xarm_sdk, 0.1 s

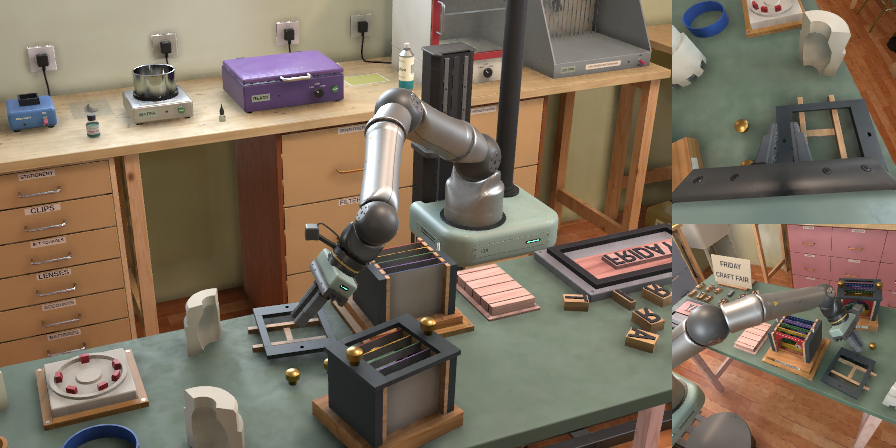R 476 -610 84, -9 -64 -77, -99 14 0, 16. Base. Camera 1772 -1044 934, -84 33 -44, 37 93 -1
arm.set_servo_cartesian([475.7, -610.5, 84.2, 180.0, -40.0, -97.8])
arm.set_gripper_position(122)
base.move(0.0, 0.0, 0.0)

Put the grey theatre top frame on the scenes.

arm.set_servo_cartesian([475.9, -609.6, 57.0, 180.2, -39.7, -98.2])
